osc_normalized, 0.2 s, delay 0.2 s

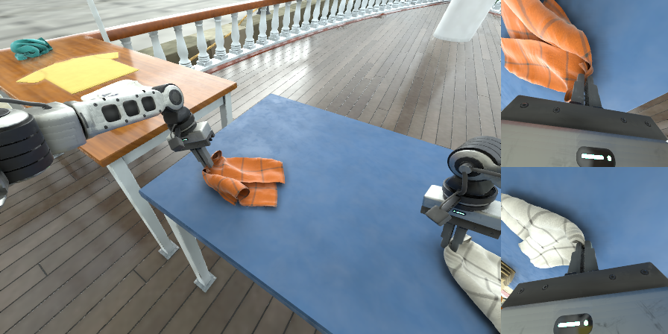R 343 -414 834, -25 -24 -94, 68 64 -34, 4. L 567 145 834, -5 -34 -94, 13 93 -34, 4. Base. Head 2 45. Camera 121 3 1271, 71 3 -71, 4 -100 0

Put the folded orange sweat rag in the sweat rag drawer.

[0.004, 0.002, -0.002, 0.000, 0.000, 0.000, 1.00, -0.002, 0.002, -0.005, 0.000, 0.000, 0.000, 1.00, 0.000, 0.000, 0.000, 0.000, 0.000]
